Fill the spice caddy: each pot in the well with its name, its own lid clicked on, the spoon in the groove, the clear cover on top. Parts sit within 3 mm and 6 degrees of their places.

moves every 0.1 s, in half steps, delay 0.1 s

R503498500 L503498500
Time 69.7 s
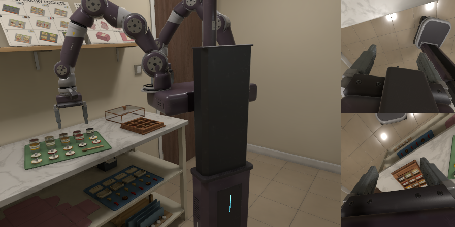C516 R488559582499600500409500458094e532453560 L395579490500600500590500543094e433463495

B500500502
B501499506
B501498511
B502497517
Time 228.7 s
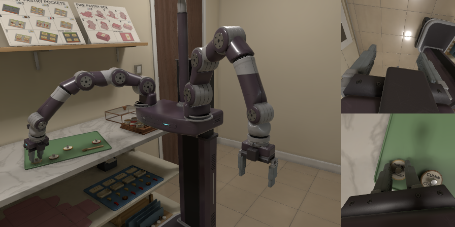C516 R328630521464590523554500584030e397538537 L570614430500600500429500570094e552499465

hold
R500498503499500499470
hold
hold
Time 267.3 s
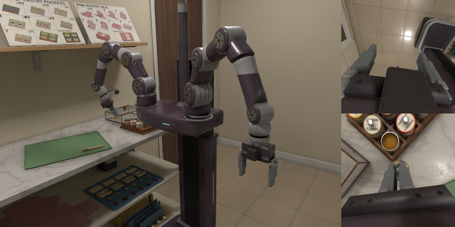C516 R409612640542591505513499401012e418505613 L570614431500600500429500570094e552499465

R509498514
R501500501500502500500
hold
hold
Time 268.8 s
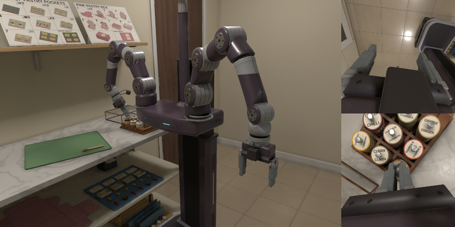C516 R425616643542591503507500400012e424505617 L570614431500600500429500570094e552499465

R499524499
R499524499
R500524500
R500526500
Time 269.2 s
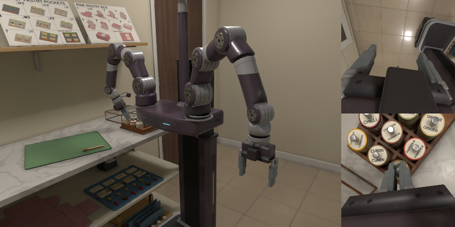C516 R425620643542591504507501400012e422507618 L571615430500600500429500570094e552499465

hold
hold
R500522500
R496502504500500500500
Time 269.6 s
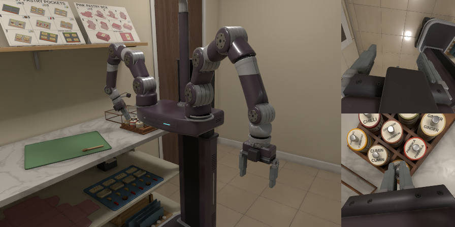C516 R425620643542591504507501400012e422507618 L571615430500600500429500570094e552499465

hold
hold
L500500500
hold
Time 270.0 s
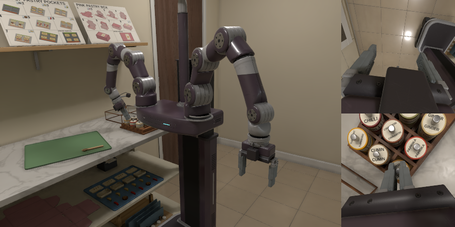C516 R424619644542590504507501400012e422507618 L570614430500600500429500570094e552500465

R499500499
R499492499
R499482499497500497500
R494480500497500489500
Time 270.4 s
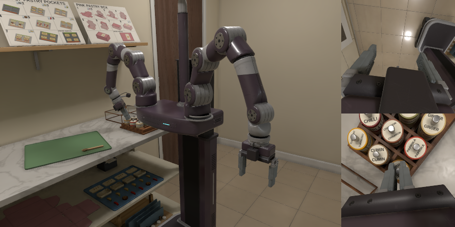C516 R424618644543590504507501400012e423506617 L570614431500600500429501570094e552500465

R492486500501500482500
R493492499
hold
R500500500
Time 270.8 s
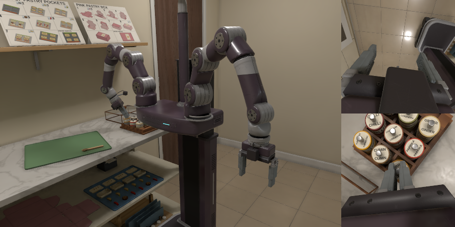C516 R423616643550586504507500400012e420507617 L570614431500600500429501570094e552499465

hold
hold
R500500500
R506506500499500510500
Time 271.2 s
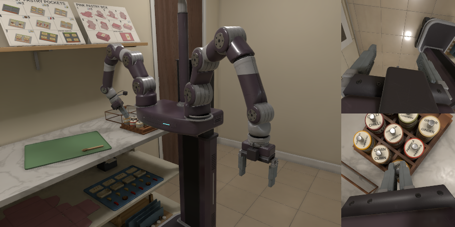C516 R423616644550586504507500400012e420507617 L570614431500600500429501570094e552499465

R510514501499500518500
R507514501500500514500
R503512500
hold
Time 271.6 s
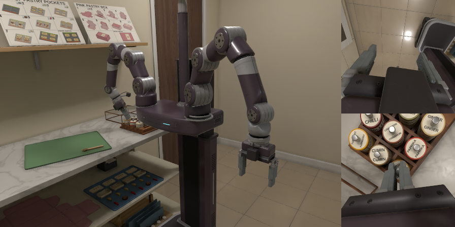C516 R425619644542591503507501400012e423507618 L570614431500600500429500570094e552499465

R499502499500500500512
hold
hold
hold
R499496499
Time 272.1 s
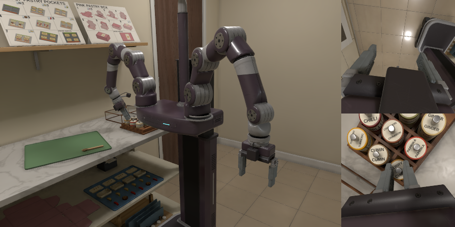C516 R424619644542591503507501400024e423507618 L570614431500600500429501570094e552500465

R497476492
R491458480500498500504
R481466451499492501500
R470486422497488503503
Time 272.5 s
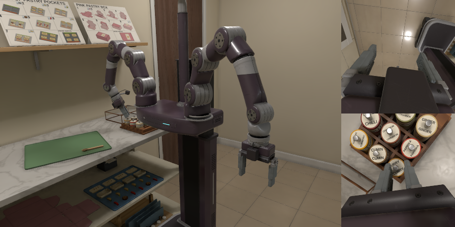C516 R422613638541591504510501400028e424501612 L570614431500600499429501570094e552499465

R466500410499488504500
R464506408500488503504
R464508408497486503500
R466508407497486503503
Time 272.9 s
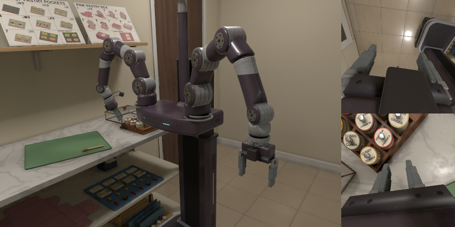C516 R414614618538592509520501402035e419499599 L570614430500600500429501570094e552499465

R464508408497488506500
R463510407496488504504
R466510407496486504500
R464510408496486504503
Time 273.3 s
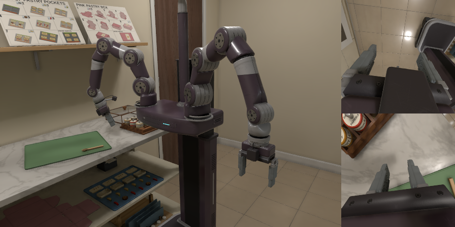C516 R406616597535593512531501405042e414500585 L570614430500600500429501570094e552499465

R464508408496488504500
R464508408496488504504
R463510407496486504500
R461510408496486504503
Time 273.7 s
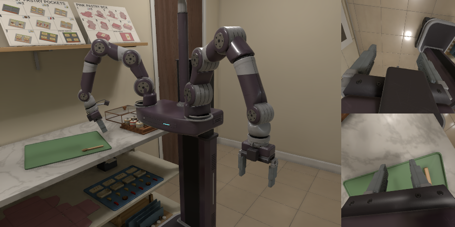C516 R397618576531594515540501409049e411502572 L570614430500600500429501570094e552499465

R464508408497488503500
R466508412497488503500
R471508429494490503500
R481506448494492503500
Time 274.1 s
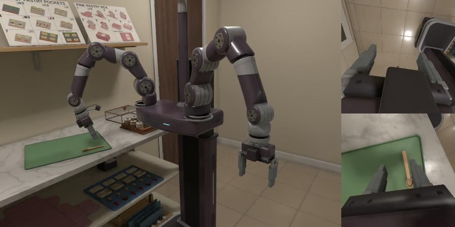C516 R390619558528595516549501413052e408506560 L570615430500600500429500570094e552499465

R490502473
R496500493499500501503
hold
hold
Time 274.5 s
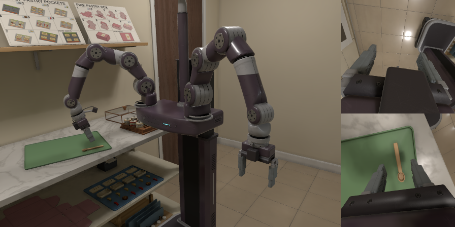C516 R389620554526595516550501414055e408507558 L570615430500600500429500570094e552500465

hold
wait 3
R501500504
hold
R500498503
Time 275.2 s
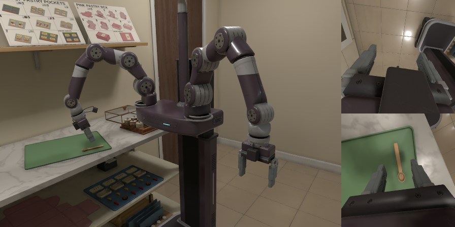C516 R389620555526595516550500413055e408507558 L570615430500600500429500570094e552500465

hold
hold
R513514510499500499487
R526530517499500499478
R526536517
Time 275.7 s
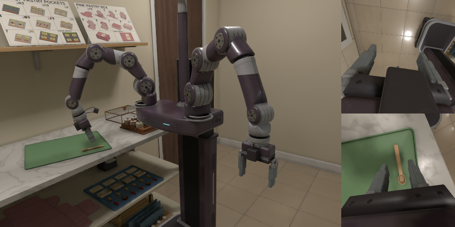C516 R391623556527595515550500413033e408508558 L570615430500600500429500570094e552500465

R521538515500500500497
R513536510
R506530506
R501518501
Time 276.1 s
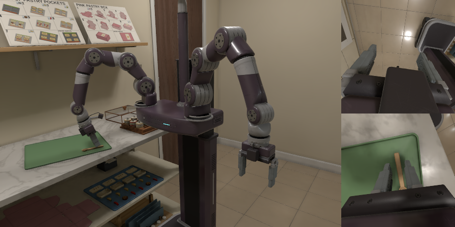C516 R394631558527595515550500414030e405513558 L570615430500600500429500570094e552500465

R501506501
hold
hold
R500498503500500500470
hold
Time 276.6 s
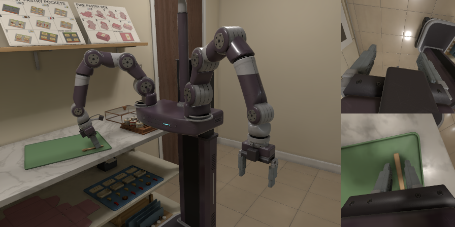C516 R395632558527595515550500414030e405514558 L570615430500600500429500570094e552500465

hold
hold
R501484501
R504458504
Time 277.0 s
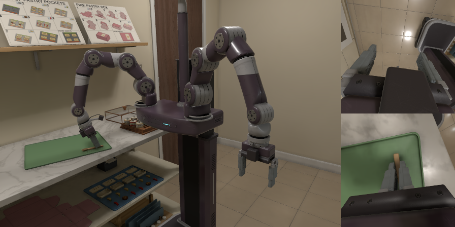C516 R395632558527595515550500413010e405513558 L570615430500600500429500570094e552500465

R517440517501498501500
R531432534500496500500
R548442551500494500500
R563466565501492499500
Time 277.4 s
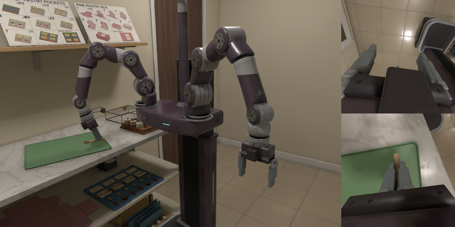C516 R399619563525596516552500415010e415500564 L570615430500600500429500570094e552500465

R571484573503492497500
R572494575501492499500
R574498576501490499500
R572498577501490499500
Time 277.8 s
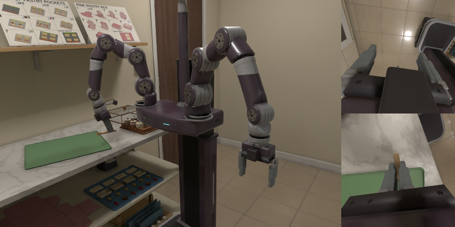C516 R415616579524595517557500418010e423495573 L570615430500600500429500570094e552500465

R571498576501490499500
R572498575503490500500
R572498575504490499500
R574498576503490497500e544496546
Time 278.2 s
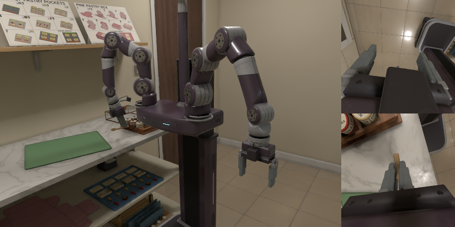C516 R431616595523596519563500422010e432493584 L570614430500600500429500570094e552500465

R574498573503492500500e544496549
R572498572503492500500e551498548
R572498575503490497500e555500546
R571498576503490497500e554502545
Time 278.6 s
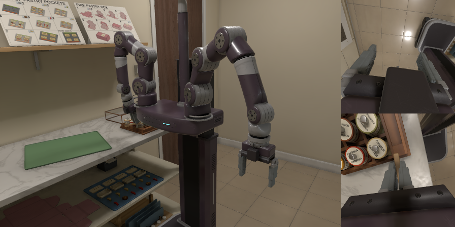C516 R447616611521596520568500427010e444492595 L570615430500600500429500570094e552500465

R570498575504490499500e554502545
R571498573504490499500e555502544
R563498565503492497500e547502538
R548500551503494497500e534504528
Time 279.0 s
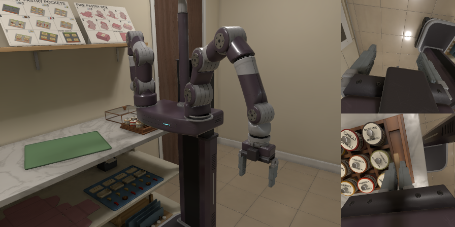C516 R463616627520596522574500432010e456492605 L570614430500600500429500570094e552499465

R530500532
R513498513
hold
hold
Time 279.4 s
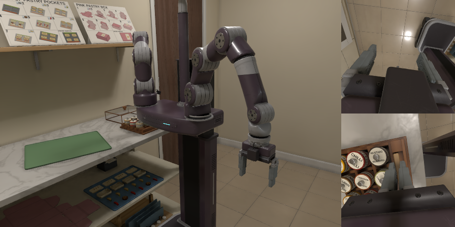C516 R469615633520595524575501434010e459493607 L570614431500600500429500570094e552499465

hold
R499500501
R499504501
R496516499501500499500
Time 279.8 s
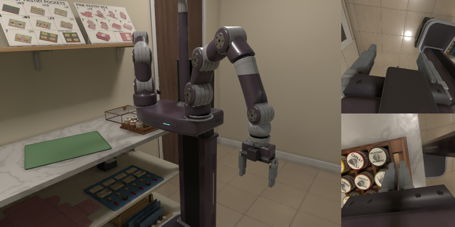C516 R469616633520595524575500434010e459493607 L570614431500600500429500570094e552499465

R494530497504500496500e487530521
R494534497e486534523 Le500500500
R496532499501500499500
R497526497
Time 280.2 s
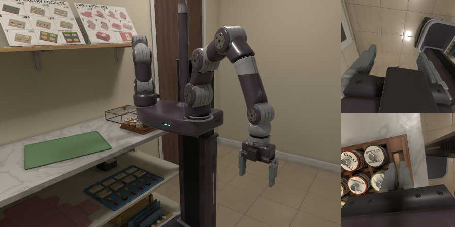C516 R468623632523594525575500433010e456500611 L570614431500600500429501570094e552499465

R499522499
R499512499
hold
hold
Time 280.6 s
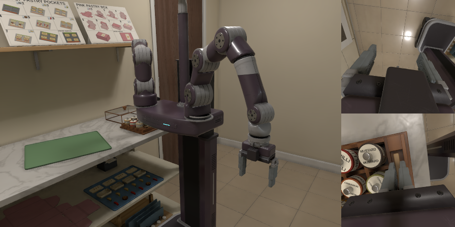C516 R468626632522594525575500434010e456503612 L570614431500600500429500570094e552499465

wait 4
R497500500
hold
hold
R499500499501500499510
R499500499501500499508
hold
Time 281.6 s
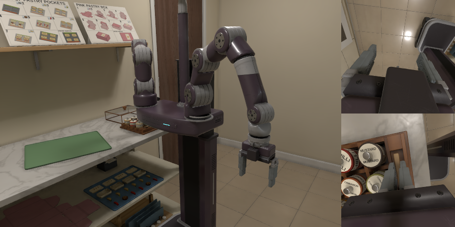C516 R468626632523594526575500434020e455503612 L570614431500600500429500570094e552499465

hold
R499494501
R499470501
R497442503
